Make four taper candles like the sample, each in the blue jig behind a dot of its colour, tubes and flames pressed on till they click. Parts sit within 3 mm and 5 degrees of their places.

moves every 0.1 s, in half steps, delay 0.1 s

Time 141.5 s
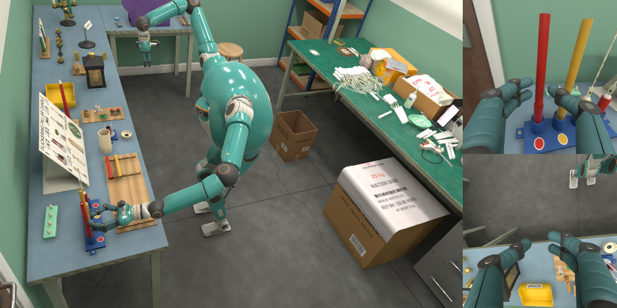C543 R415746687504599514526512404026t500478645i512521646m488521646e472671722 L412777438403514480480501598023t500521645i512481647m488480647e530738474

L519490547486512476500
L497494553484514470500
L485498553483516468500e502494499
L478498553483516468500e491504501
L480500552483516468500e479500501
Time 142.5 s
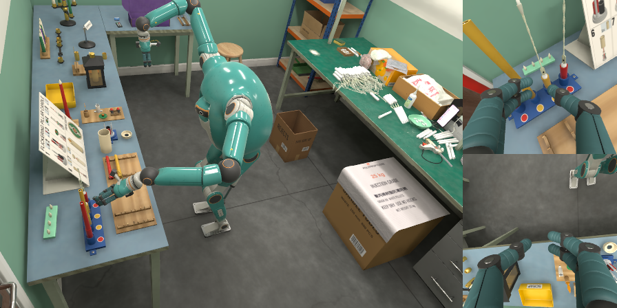C543 R415746687504599514526512404026t500478645i512521646m488521646e472672722 L409775464420559493515531594023t500521645i512481647m488480647e530730473

L482502555483516468500
L483504557483516468500
L485504560484516470500
L487506564484518470500
L488508565484520470500
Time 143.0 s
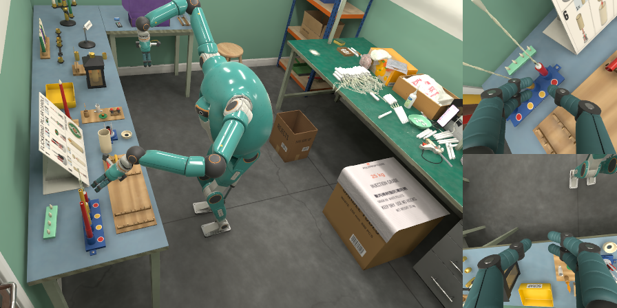C543 R415746687504599514526512404026t500478645i512521646m488521646e472672722 L405776479439579493538537584023t500521645i512481647m488480647e516729476

L490510569484520470500
L492512572484520470500
L494514576484520470500
L499518580485520472500
L503520587485522472500
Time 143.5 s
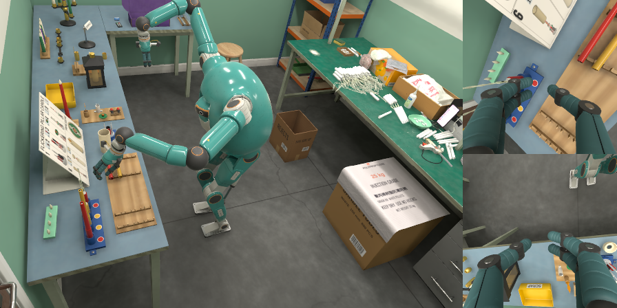C543 R415746687504599514526513404026t500478645i512521646m488521646e472672722 L403780498461592490563535570023t500521645i512481647m488480647e499728483

L506524592486524473500
L510526594488526472500
L513530599488526472500
L513528599489526474500
L513530595490524476500
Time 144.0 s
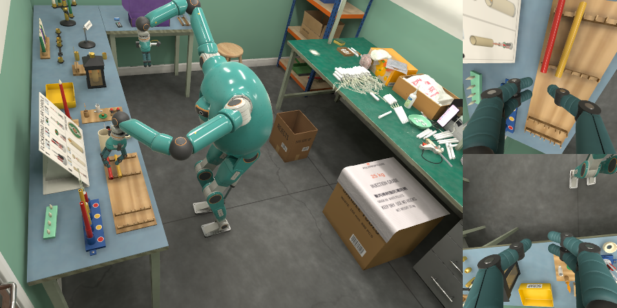C543 R415746687504599514526513404026t500478645i512521646m488521646e472672722 L406787524482597485584523549023t500521645i512481647m488480647e483729495

L508540572492518479500
L504548546494512485500
L502544520
L500530504499502498500
L501516497
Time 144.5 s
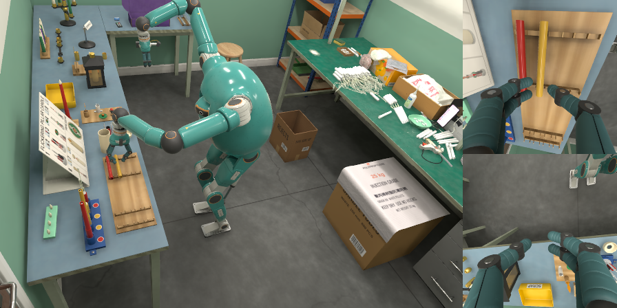C543 R415746687504599514526512404026t500478645i512521646m488521646e472672722 L407797537493598481592514537023t500521645i512481647m488480647e473733507

hold
hold
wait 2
L497506499
L497514499
L496526498
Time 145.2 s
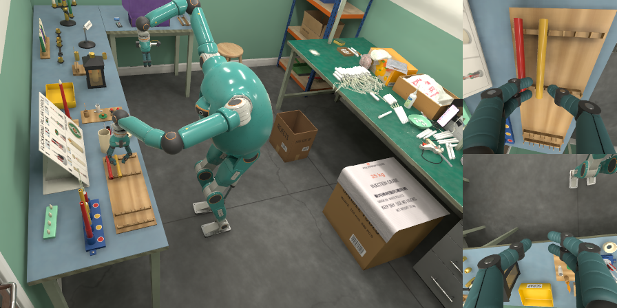C543 R415746687504599514526512404026t500478645i512521646m488521646e472672722 L407799537493598481592513537023t500521645i512481647m488480647e473734508

L497534495498500501500
L497536495
L498534497
L499526498
L499518498
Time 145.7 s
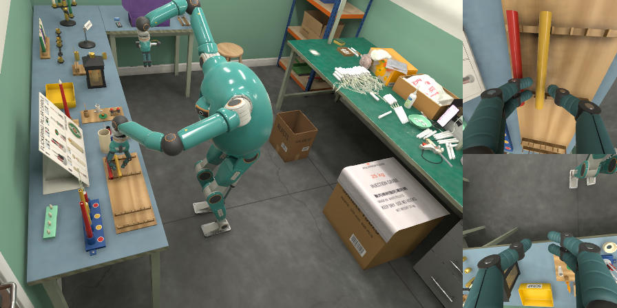C543 R415746687504599514526512404026t500478645i512521646m488521646e472672722 L406807536493598480592514537023t500521645i512481647m488480647e473738509

L499508498
hold
hold
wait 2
Lt500495500i500505500m500505500
hold
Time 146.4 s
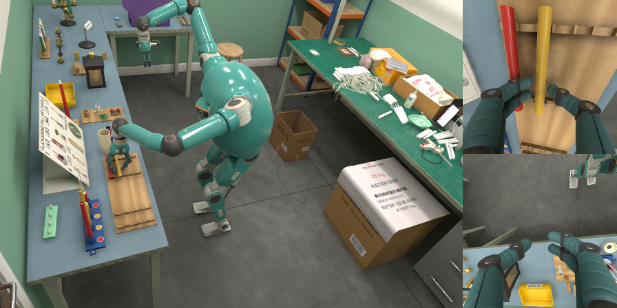C543 R415746687504599514526512404026t500478645i512521646m488521646e472672722 L406809535493598480592514537022t500520645i512481647m488481647e473739510

Lt500495500i500505500m500505500
Lt500495500i500505500m500505500
Lt500501500i500505500m500506500
Lt500497499i500503499m500503499
Lt500490496i500506497m500507497
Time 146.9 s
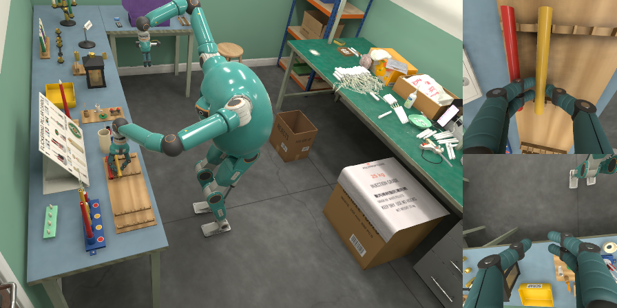C543 R415746687504599514526512404026t500478645i512521646m488521646e472672722 L406809535493598480592514537014t500517646i512487647m488486647e473739509

Lt500483493i500509495m500509495
Lt500483492i500511495m500511495
Li500512495m500512495
L500496500
L500486500
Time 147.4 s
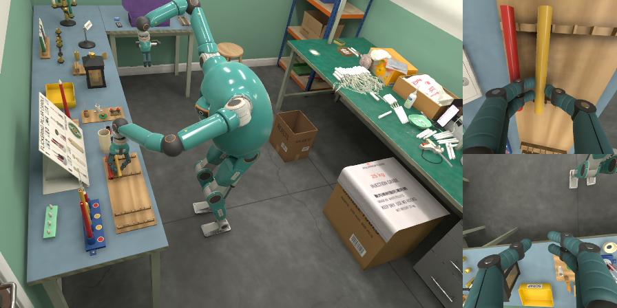C543 R415746687504599514526512404026t500478645i512521646m488521646e472672722 L406809535493598480592514537011t500514645i512487646m488486646e473739509

L499466498501498502500
L498444497
L498434489507498508500
L497442476516494519500
L496454465521492527500
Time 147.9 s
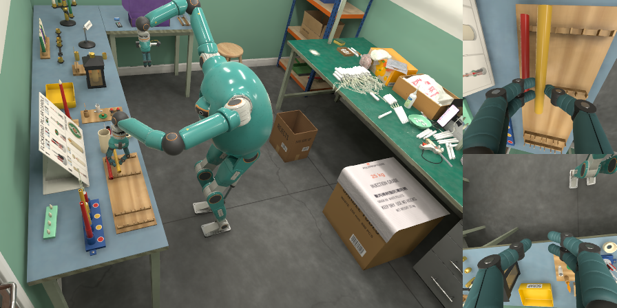C543 R415746687504599514526512404026t500478645i512521646m488521646e472672722 L406797534489598483591517539011t500514645i512487646m488486646e474734506

L494466462522490529500
L492472463522490529500
L495474464522490529500
L495472464523490531500
L495474464523490531500
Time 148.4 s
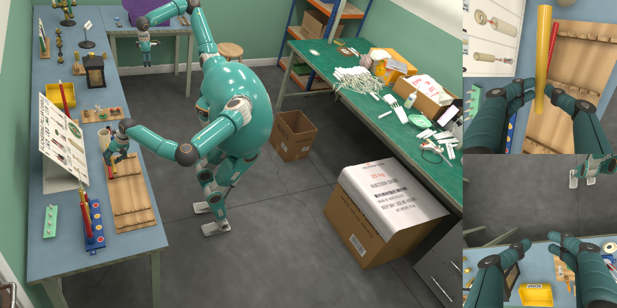C543 R415746687504599514526512404026t500478645i512521646m488521646e472672722 L404788525464593500580531551011t500514645i512487646m488486646e489732490

L494474462523490531500
L492474463524490528500
L493474465524492528500
L495474464523490531500
L495474464523490531500
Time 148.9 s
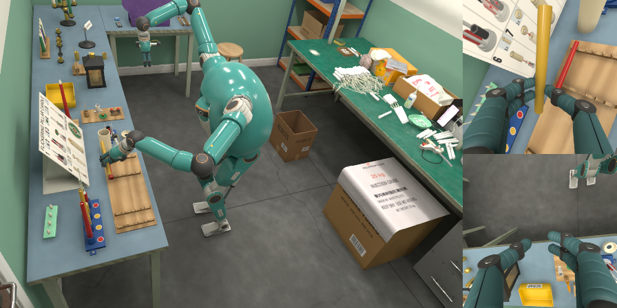C543 R415746687504599514526512404026t500478645i512521646m488521646e472672722 L401781515439578514565538565011t500514645i512487646m488486646e505734481

L494474462523490531500
L495472461522488529500
L495470461522486529500
L494468459522486529500
L495468456522486529500
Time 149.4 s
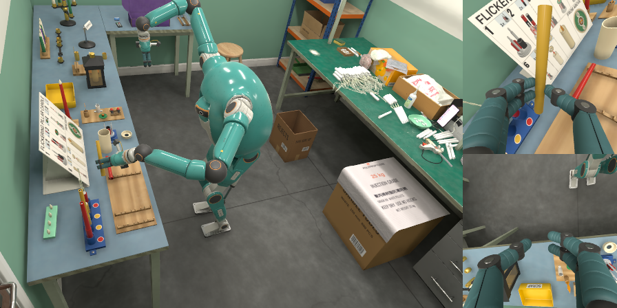C543 R415746687504599514526512404026t500478645i512521646m488521646e472672722 L399773505419555520546539580011t500514645i512487646m488486646e518736476

L497464455524486528500
L498460454523484526500
L499456452522480524500
L498452450522480524500
L501448448522478522500
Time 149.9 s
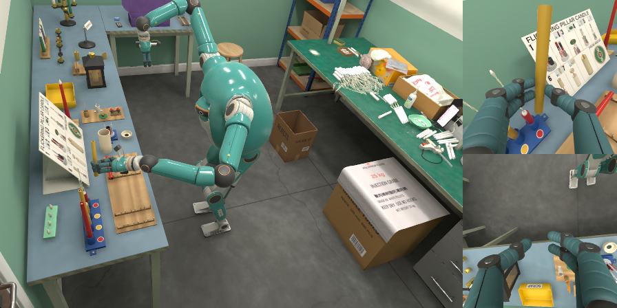C543 R415746687504599514526512404026t500478645i512521646m488521646e472672722 L398761493406529515524530592011t500514645i512487646m488486646e527740475

L505440441523474519500
L508434439523472514500
L510426436521470508500
L512422435520468507500
L512422435519468505500
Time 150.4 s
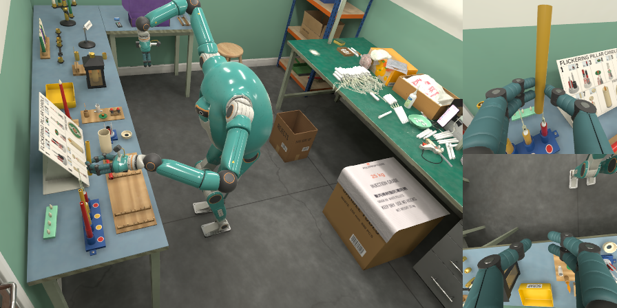C543 R415746687504599514526512404026t500478645i512521646m488521646e472672722 L400743477401515496498512599011t500514645i512487646m488486646e531751478

L500440442518472503500
L478464455514480503500
L465492469508488502500
L470504485503494501500
L483508494
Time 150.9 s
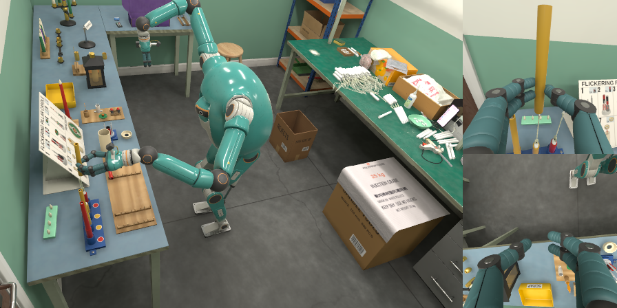C543 R415746687504599514526512404026t500478645i512521646m488521646e472672722 L397733464403514479479499598011t500514645i512487646m488486646e523754481

L493504500
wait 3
L500500500
hold
hold
L497504502498500497500t500478490i500518492m500518492
L495508503499500494500t500475487i500521490m500521490
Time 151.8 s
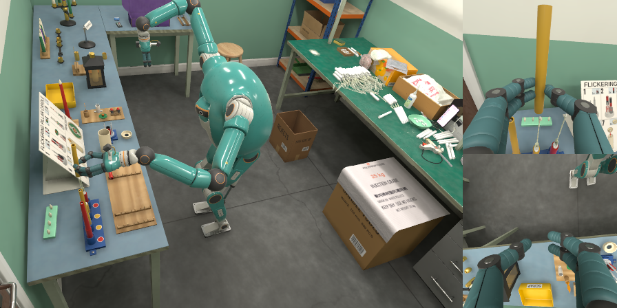C543 R415746687504599514526512404026t500478645i512521646m488521646e472672722 L395734464403514478478500598011t500514645i512487646m488486646e520754481

L493514504499500491500
L491522505499500491500m500521490
L495534503499500494500
L498548501
L500562500
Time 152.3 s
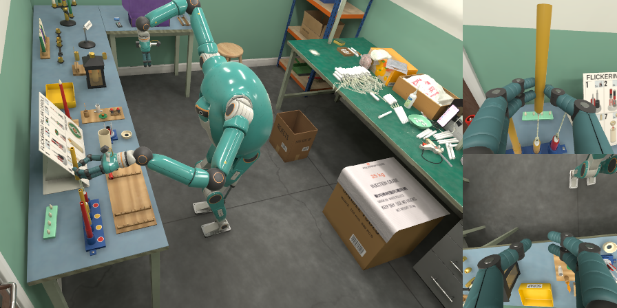C543 R415746687504599514526512404026t500478645i512521646m488521646e472672722 L393741464405520478478502598010t500514645i512487646m488487646e519755482

L500572500
L500584500
L500588500
L500586500
L500574500
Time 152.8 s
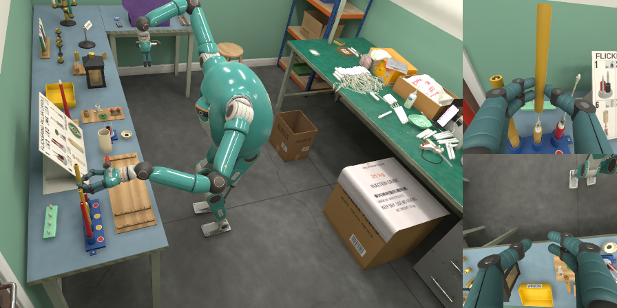C543 R415746687504599514526512404026t500478645i512521646m488521646e472672722 L393761465404520478478502598010t500514645i512487646m488487646e522763486

L500554500
L500534500
L500516500
hold
hold
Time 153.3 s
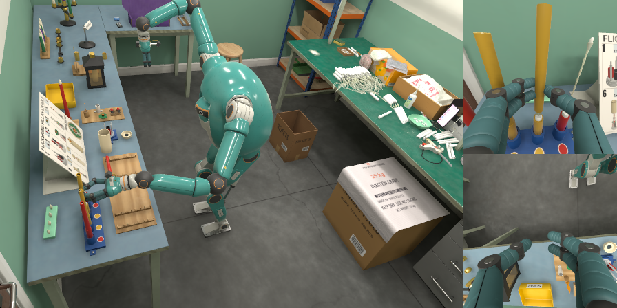C543 R415746687504599514526512404026t500478645i512521646m488521646e472672722 L393772464404520478478502598010t500514645i512487646m488487646e522769489

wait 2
L500502500501500497500
L501508502502500496500
L501514502502500496500
L502518499502500496500
L502518499
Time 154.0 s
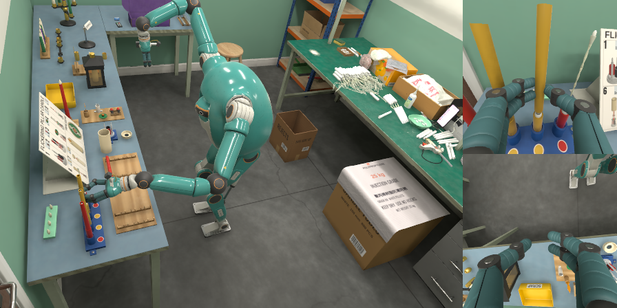C543 R415746687504599514526512404026t500478645i512521646m488521646e472672722 L394774465405523479478502598010t500514645i512487646m488487646e522768489

L500518500
L499518503
L500518500
L500516500
L500520500
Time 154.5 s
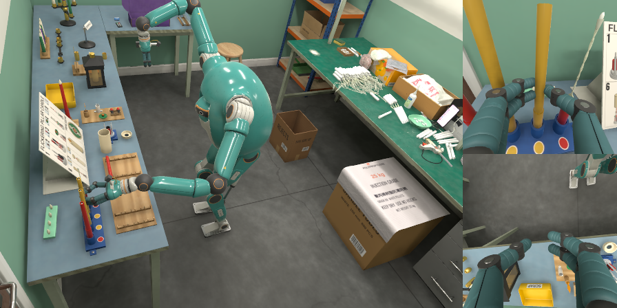C543 R415746687504599514526512404026t500478645i512521646m488521646e472672722 L394777465405523479478501598010t500514645i512487646m488487646e523770490

L500524500
L502526499
hold
hold
L499514498
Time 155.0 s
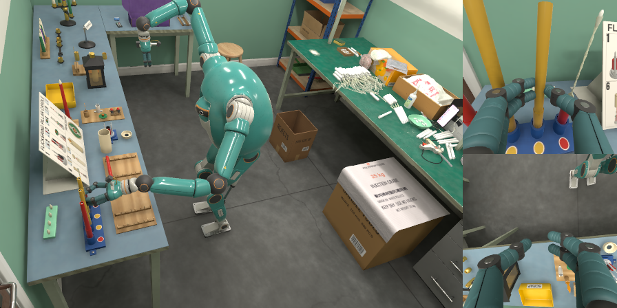C543 R415747687504599514526512404026t500478645i512521646m488521646e472672722 L394778465405522479479502598010t500514645i512487646m488487646e523770490

L500504500
L500502500
hold
hold
hold
Lt500487495i500511496m500510496
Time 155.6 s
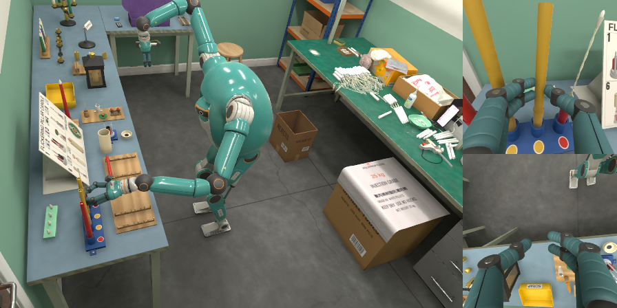C543 R415746687504599514526512404026t500478645i512521646m488521646e472672722 L394778465405523479478501598010t500514645i512487646m488487646e523770490

Lt500501500i500501500m500501500
Lt500501500i500499500m500499500
Lt500502500i500497500m500497500
Lt500503500i500496500m500496500
hold
Li500497500m500497500
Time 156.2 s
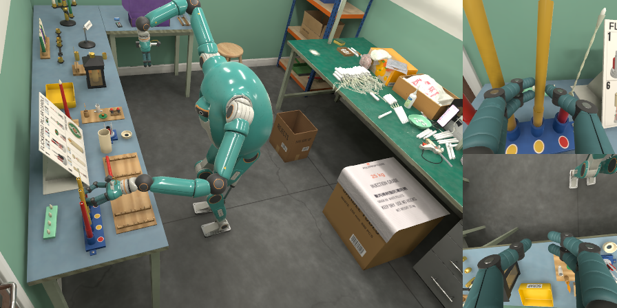C543 R415746687504599514526512404026t500478645i512521646m488521646e472672722 L394778465405523479478501598016t500517645i512484647m488484646e523770490

Lt500502500
Lm500498500
Li500499500
L505498501t500501500
L514496503
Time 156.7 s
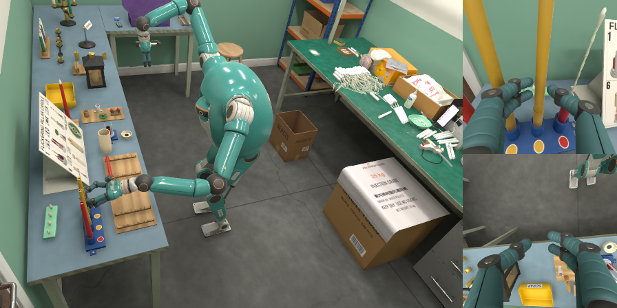C543 R415746687504599514526512404026t500478645i512521646m488521646e472672722 L394778465405523479478501598022t500520645i512481647m488481646e523770490

L532492507
L551484511499500498500
L554484528493502492500
L538488552487506482500
L515496568485508474500
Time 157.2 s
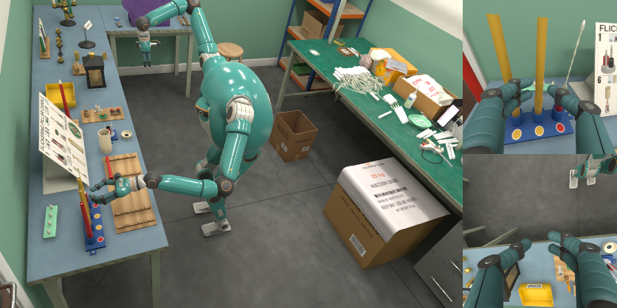C543 R415746687504599514526512404026t500478645i512521646m488521646e472672722 L404775470406526479480506598023t500521645i512481647m488481646e533771488

L497502574482510469500
L488506573480512467500
L485504572480512467500
L487504571482510469500
L488506570482512469500
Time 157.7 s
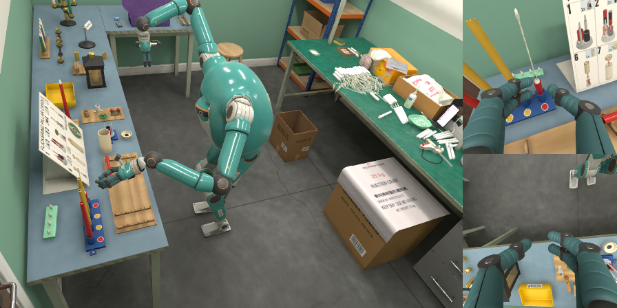C543 R415746687504599514526512404026t500478645i512521646m488521646e472672722 L404776487414546481491524597023t500521645i512481647m488481646e526765486

L487506568482514469500
L489506563482514469500
L489508560483516468500e439480515
L491510555484518470500
L491512552484518470500
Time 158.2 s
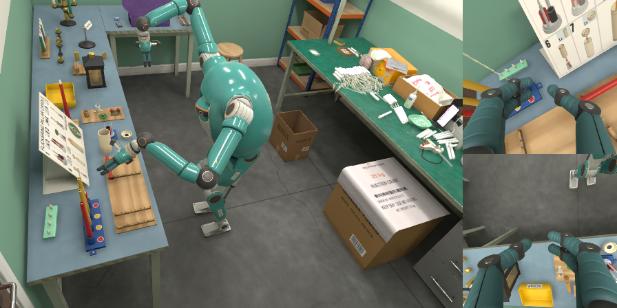C543 R415746687504599514526513404026t500478645i512521646m488521646e472671722 L401778506429568481515541590023t500521645i512481647m488481646e507758489

L493512546486518469500
L492510545487520470500
L493512539487522470500
L494514536489522469500
L494514534490522471500
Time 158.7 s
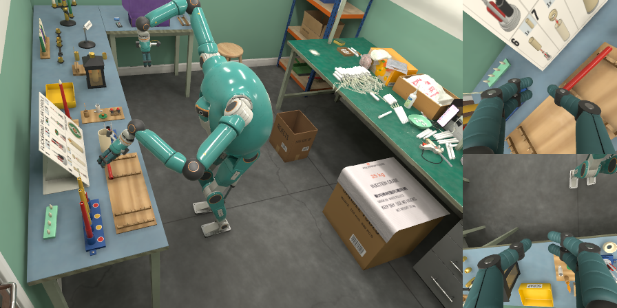C543 R415746687504599514526512404026t500478645i512521646m488521646e472672722 L399782517446583482543545579023t500521645i512481647m488481646e493751494

L495514531490524471500
L496514528491524473500
L496514528492524472500
L497516525492524472500
L497516525492524472500
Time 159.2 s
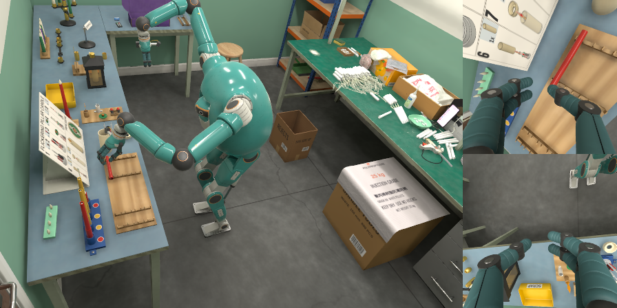C543 R415746687504599514526512404026t500478645i512521646m488521646e472672722 L398786525466593484569536563023t500521645i512481647m488481646e482746502

L497516525490524471500
L497516525491524473500
L497516525491524473500
L496526521493522476500
L495538515494516482500
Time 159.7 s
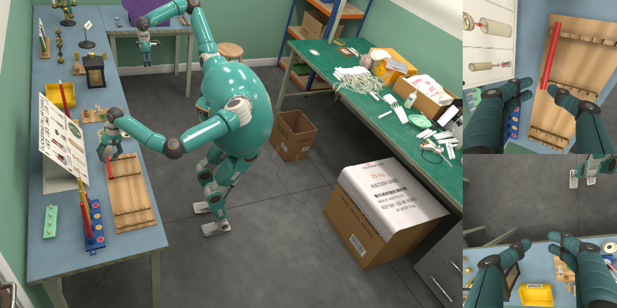C543 R415746687504599514526512404026t500478645i512521646m488521646e472672722 L398790531486597482587521545023t500521645i512481647m488481646e474742511

L498542504497508488500
L497534499e498516515
L499522498500502500500e501516506
hold
hold
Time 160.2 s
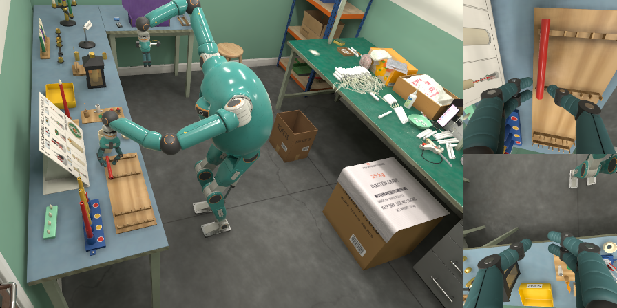C543 R415746687504599514526512404026t500478645i512521646m488521646e472672722 L398799533494598481592513537023t500521645i512481647m488481646e470744517

hold
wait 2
L501506497
L501514497
L500524496500498500500
L500532496
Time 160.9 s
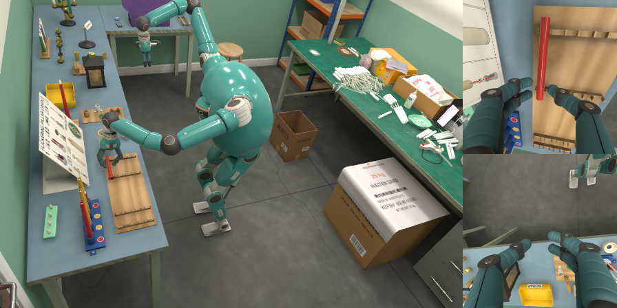C543 R415746687504599514526512404026t500478645i512521646m488521646e472672722 L398800532493598480592514537023t500521645i512481647m488481646e471745517

L500536496
L500534496
L498526497
L499518498
L500508500
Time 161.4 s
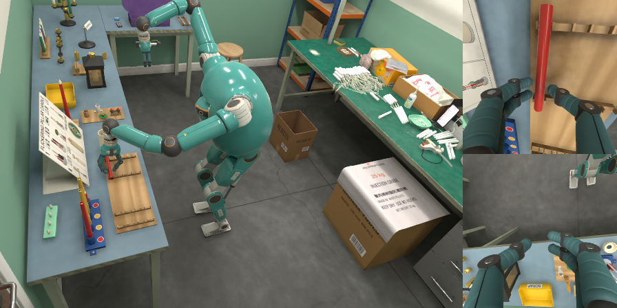C543 R415746687504599514526512404026t500478645i512521646m488521646e472672722 L397809531494598480592514538023t500521645i512481647m488481646e471748518

hold
hold
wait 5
Lt500495500i500505500m500504500
hold
Lt500495500i500505500m500504500
